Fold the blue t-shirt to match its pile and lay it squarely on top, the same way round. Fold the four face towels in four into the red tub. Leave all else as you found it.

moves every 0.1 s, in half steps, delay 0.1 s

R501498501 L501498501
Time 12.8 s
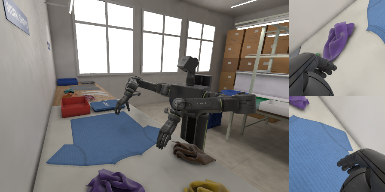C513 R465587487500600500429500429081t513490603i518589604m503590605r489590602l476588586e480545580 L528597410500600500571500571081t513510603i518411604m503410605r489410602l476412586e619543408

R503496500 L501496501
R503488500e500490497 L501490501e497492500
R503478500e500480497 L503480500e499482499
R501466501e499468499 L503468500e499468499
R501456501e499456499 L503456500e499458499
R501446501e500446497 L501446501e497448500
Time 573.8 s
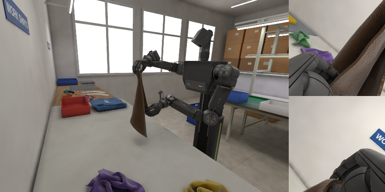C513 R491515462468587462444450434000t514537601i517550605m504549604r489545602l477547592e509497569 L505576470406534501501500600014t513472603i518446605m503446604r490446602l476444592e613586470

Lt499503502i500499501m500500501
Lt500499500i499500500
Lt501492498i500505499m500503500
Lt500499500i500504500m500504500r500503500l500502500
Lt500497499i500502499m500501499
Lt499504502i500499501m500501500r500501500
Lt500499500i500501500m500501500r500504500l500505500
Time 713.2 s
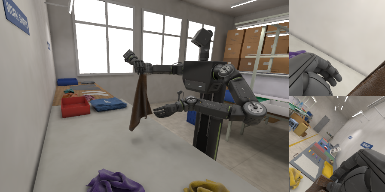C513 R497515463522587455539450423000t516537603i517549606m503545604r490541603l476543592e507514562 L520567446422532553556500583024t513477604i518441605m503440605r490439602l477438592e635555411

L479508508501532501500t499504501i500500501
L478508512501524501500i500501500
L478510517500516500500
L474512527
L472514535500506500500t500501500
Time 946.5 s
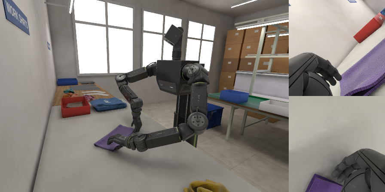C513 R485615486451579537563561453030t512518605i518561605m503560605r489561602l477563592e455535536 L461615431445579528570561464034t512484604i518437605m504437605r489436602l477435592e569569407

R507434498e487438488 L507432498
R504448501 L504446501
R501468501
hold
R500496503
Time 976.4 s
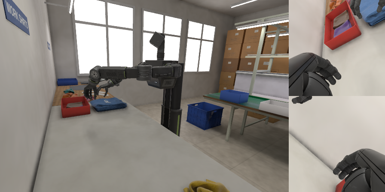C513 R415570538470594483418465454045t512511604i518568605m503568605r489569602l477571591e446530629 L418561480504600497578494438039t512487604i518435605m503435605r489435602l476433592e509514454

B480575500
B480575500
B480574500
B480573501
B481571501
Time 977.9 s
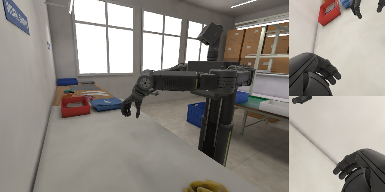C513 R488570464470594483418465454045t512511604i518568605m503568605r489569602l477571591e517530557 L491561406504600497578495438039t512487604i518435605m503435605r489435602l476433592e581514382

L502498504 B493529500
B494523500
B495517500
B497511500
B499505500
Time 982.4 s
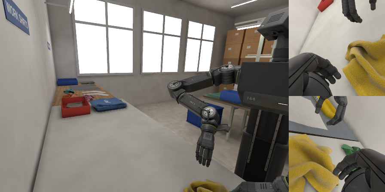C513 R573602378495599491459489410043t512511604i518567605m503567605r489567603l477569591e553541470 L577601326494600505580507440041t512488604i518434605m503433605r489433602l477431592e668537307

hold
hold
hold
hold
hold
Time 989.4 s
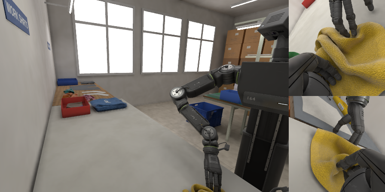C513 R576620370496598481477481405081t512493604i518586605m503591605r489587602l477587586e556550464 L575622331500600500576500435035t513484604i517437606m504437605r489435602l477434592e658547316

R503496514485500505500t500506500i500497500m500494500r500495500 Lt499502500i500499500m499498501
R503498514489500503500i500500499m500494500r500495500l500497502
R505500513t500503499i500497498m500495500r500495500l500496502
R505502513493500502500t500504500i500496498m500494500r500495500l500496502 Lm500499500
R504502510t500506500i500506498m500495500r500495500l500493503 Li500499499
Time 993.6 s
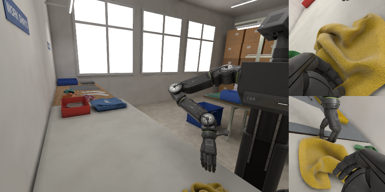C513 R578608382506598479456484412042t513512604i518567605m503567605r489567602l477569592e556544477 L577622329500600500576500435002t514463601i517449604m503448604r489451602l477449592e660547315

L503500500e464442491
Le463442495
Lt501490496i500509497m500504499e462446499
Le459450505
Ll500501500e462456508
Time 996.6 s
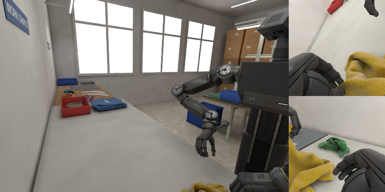C513 R577598390506579439411477461042t513512604i518567605m503567605r489567602l477569592e566550492 L576592335485599507585517451002t514463602i518449605m503449605r489454602l477452592e657505308

R503494511487520490500 L496440530506486508500
R502494510487520490500 L496442530506488508500
R502494510487520490500 L496442530506488508500
R502494513487520490500 L496442530506486508500i499511496
R502496513487520490500 L495442528504486510500
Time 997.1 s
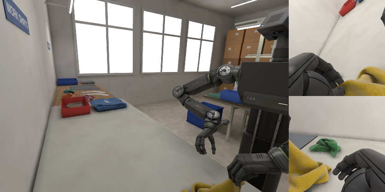C513 R577597392503574433405480474042t513512604i518567605m503567605r489567602l477569592e568552494 L574581340479597509588523459002t514463602i518449605m503448605r489454602l477452592e660497308

R502496513487520490500 L496444527504486510500l500501500
R502496510486520492500 L498446526503486508500
R502496510487520493500 L498446526503484508500
R502496510489520492500e520520505 L498446526503482508500
R503496511487520490500e529524511 L498446526503482511500
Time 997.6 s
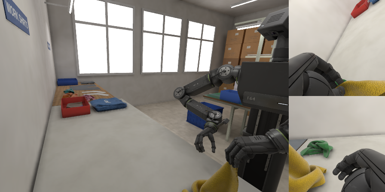C513 R577596394497567426402485489042t513512604i518567605m503567605r489567602l477569592e571555495 L573570345472596509591529469002t514463602i518449605m503448605r489454602l477453592e661491309

R503496511487520490500e534528513 L496446524503482511500t501489495
R503496511486520492500e537528513 L498448523503482511500
R502498510487522490500e540530513 L496448524502482510500
R502498510487522490500e541530512 L496448524502482510500
R502500510487520490500e543530513 L496448524502482510500
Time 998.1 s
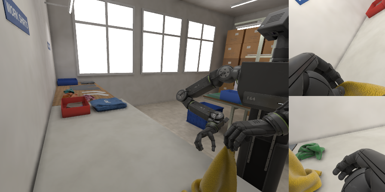C513 R577595396491561421400491505042t513512604i518567605m503567605r489567602l477569592e578560498 L572559350464593506591536482002t513462601i518449605m503448605r489454602l477453592e662485311

R500500511486520492500e546528513 L498450526503482511500
R502500510486520492500e547528512 L496450524503482511500
R502500510487520490500e548528510 L498452523502482510500
R502500507491516495500e537522508 L499464516
hold
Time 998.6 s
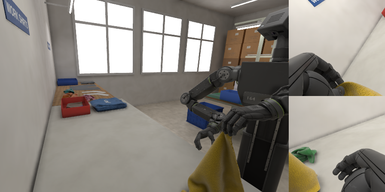C513 R577595398484554417402499519042t513512604i518567605m503567605r489567602l477569592e587566501 L570549355457590503590543494002t513462601i518449605m503448605r489454602l477453592e662480313

L502492504500498503500
hold
R503498500500500500500
hold
hold
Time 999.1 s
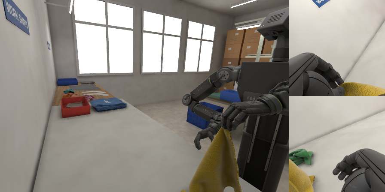C513 R576595398481553417402500522042t513512604i518567605m503567605r489567602l477569592e588566501 L570548355456590502590544496002t513462601i518449605m503448605r489454602l477453592e662480314

hold
hold
hold
hold
hold
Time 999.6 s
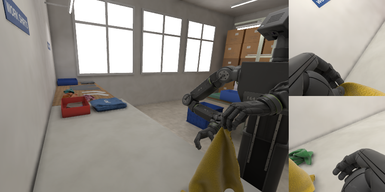C513 R576595398482553417402500522042t513512604i518567605m503567605r489567602l477569592e588566501 L570548355456590502590544496002t513462601i518449605m503448605r489454602l477453592e662480314

hold
hold
hold
hold
hold
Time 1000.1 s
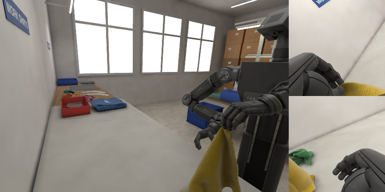C513 R576595398482553417402500522042t513512604i518567605m503567605r489567602l477569592e588566501 L570548355456590502590544496002t513462601i518449605m503448605r489454602l477453592e662480314

hold
hold
hold
hold
hold
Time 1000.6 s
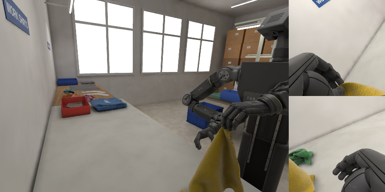C513 R576595398482553417402500522042t513512604i518567605m503567605r489567602l477569592e588566501 L570548355456590502590544496002t513462601i518449605m503448605r489454602l477453592e662480314

hold
hold
hold
hold
hold
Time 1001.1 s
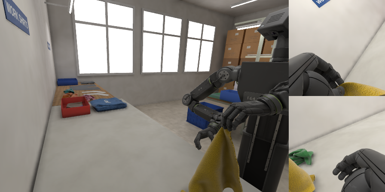C513 R576595398482553417402500522042t513512604i518567605m503567605r489567602l477569592e588566501 L570548355456590502590544496002t513462601i518449605m503448605r489454602l477453592e662480314

hold
hold
hold
hold
hold
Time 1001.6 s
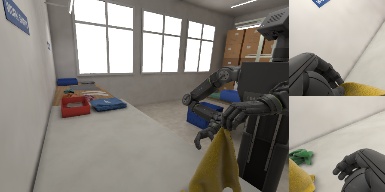C513 R576595398482553417402500522042t513512604i518567605m503567605r489567602l477569592e588566501 L570548355456590502590544496002t513462601i518449605m503448605r489454602l477453592e662480314

hold
hold
hold
hold
hold
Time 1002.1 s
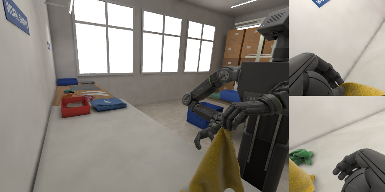C513 R576595398482553417402500522042t513512604i518567605m503567605r489567602l477569592e588566501 L570548355456590502590544496002t513462601i518449605m503448605r489454602l477453592e662480314

hold
hold
hold
hold
hold
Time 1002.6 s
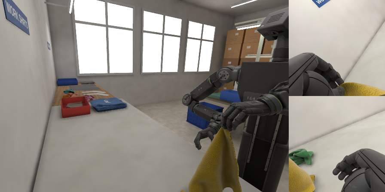C513 R576595398482553417402500522042t513512604i518567605m503567605r489567602l477569592e588566501 L570548355456590502590544496002t513462601i518449605m503448605r489454602l477453592e662480314

hold
hold
hold
hold
hold
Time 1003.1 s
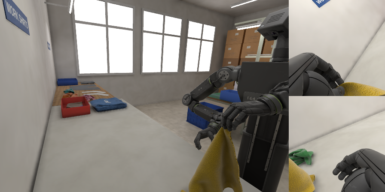C513 R576595398482553417402500522042t513512604i518567605m503567605r489567602l477569592e588566501 L570548355456590502590544496002t513462601i518449605m503448605r489454602l477453592e662480314

hold
hold
hold
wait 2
R496504493494492500500t500501500i500499500m500499500r500499500l500499500e502496507
R493510485487482499500e503490514
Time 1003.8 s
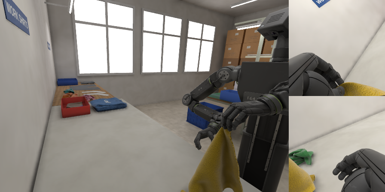C513 R576595398482553417402500521042t513512604i518566605m503566605r489567602l477568592e588566501 L570548355456590502590544496002t513462601i518449605m503448605r489454602l477453592e662480314

R488514478483476500500t500506500i500497500m500498500
R491514475482472499500t500502500i500498500r500498500l500498500
R491514472482472499500t500506500i500497500m500498500e494492506
R494514469482472499500t500500501i500499500r500498500e506502503
R495514468480472500500l500499500e517512500
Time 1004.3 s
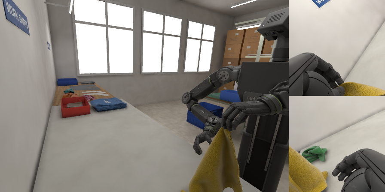C513 R574598392499542409400502503034t513517604i518563605m503564605r490565602l477566592e588564503 L570548355456590502590544496002t513462601i518449605m503448605r489454602l477453592e662480314

R498514465480472500500t500499500i500499500r500498500l500498500e524520495
R499516463480472500500m500499500e531528491
R499516463483474500500t500501500r500498500l500498500e538534484
R501516462483474500500t500501500i500499500m500498500e546540478
R502514460483474500500e555546472
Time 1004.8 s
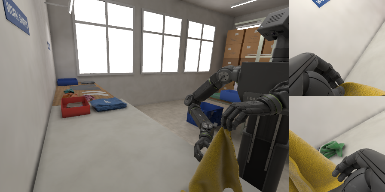C513 R574601384516529406401501483034t513516605i518562605m503563605r490562602l477564592e595570501 L570548355456590502590544496002t513462601i518449605m503448605r489454602l477453592e662480314

R505514460e549544466
R508514457494490500500e536540460
R512514453e523534456
R515512450e519532452
R517512447e517532450
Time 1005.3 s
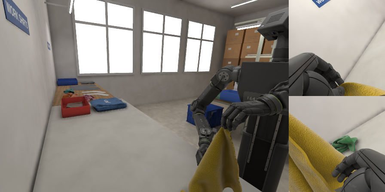C513 R576604375524524406403500475032t513517605i518562605m503562605r490562602l477564592e602578493 L570548355456590502590544496002t513462601i518449605m503448605r489454602l477453592e662480314

R519512449500500500500e517530450
R515506461e512520462
hold
hold
hold
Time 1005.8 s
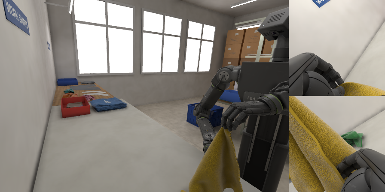C513 R578605368524524406403500475032t513517605i518562605m503562605r490562602l477564592e605582486 L570548355456590502590544496002t513462601i518449605m503448605r489454602l477453592e662480314

hold
hold
R500500500
R499500501
hold
hold
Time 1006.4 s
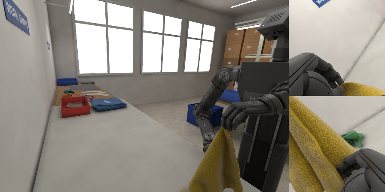C513 R578605368524524406403500475032t513517605i518562605m503562605r490562602l477564592e605582486 L570548355456590502590544496002t513462601i518449605m503448605r489454602l477453592e662480314

hold
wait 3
Rt500503500i500498500m500499500r500498500l500498500
Rt500510498i500495499m500497499
Rt500503500i500498500m500499500r500498500l500498500
Rt500510498i500495499m500496499
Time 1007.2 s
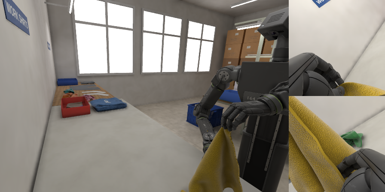C513 R578606368524524406403500475024t513523604i518558605m503560605r490560602l477562592e605582486 L570548355456590502590544496002t513462601i518449605m503448605r489454602l477453592e662480314

Rt500497500i500500501m500499500r500497500l500497500
Rt500504499i500497500m500498500
Rt500497501i500500501l500498500
Rt500503500i500498499l500499500
Rt501509498i500495498m500498499r500497500l500497500
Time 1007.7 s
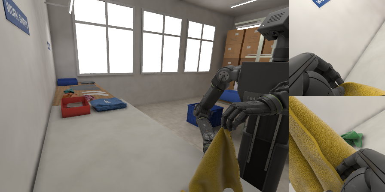C513 R578606368524524406403500475021t513524604i518556605m503558605r490557602l477559592e605582486 L570548355456590502590544496002t513462601i518449605m503448605r489454602l477453592e662480314

Rt500501501i500498500m500497501
Rt500503499i500497500m500499500
Rt499495501i500502501
Rt500498500i500501500m500499499r500497500l500497500
Rt500504500i500498500m500498500
Rt500499501i500499500m500499500r500498500l500498500
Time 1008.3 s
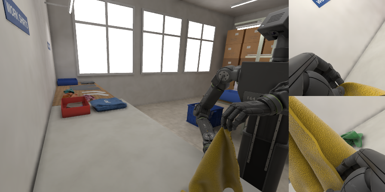C513 R578606368524524406403500475017t513526604i518554605m503556605r490553602l477555592e605582486 L570548355456590502590544496002t513462601i518449605m503448605r489454602l477453592e662480314

Rt500500501
Rt500507498i500495499m500497500
Rt500499500i500501500m500499500
Rt500507498i500497499m500498500
Rt500496501i500501501m500499500
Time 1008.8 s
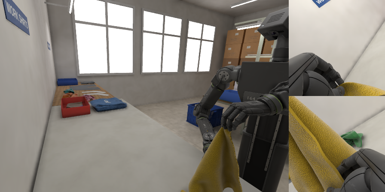C513 R578606368524524406403500475010t513530603i518551605m503553605r490552602l477554592e605582486 L570548355456590502590544496002t513462601i518449605m503448605r489454602l477453592e662480314

Rt500502500i500499500r500496500l500496500
Rt501506498i500497499m500498499l500495500
Rt501515495i500492498m500496499r500496500
Rt502517493i500491497m500495498
hold
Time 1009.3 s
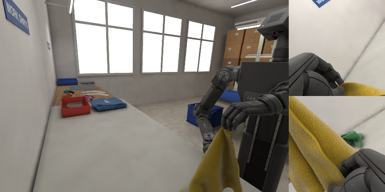C513 R578606368524524406403500475002t514535602i518549605m503549604r490547602l477548592e605582486 L570548355456590502590544496002t513462601i518449605m503448605r489454602l477453592e662480314

Ri499491497m500496499r500498500l500498500
Rt501514494
hold
Ri499490497r500499500l500499500
Rt502515494m501496499r500499500
Rl500499500
Rt502516493i500489496r500498500
Rl500499500
Rl500499500
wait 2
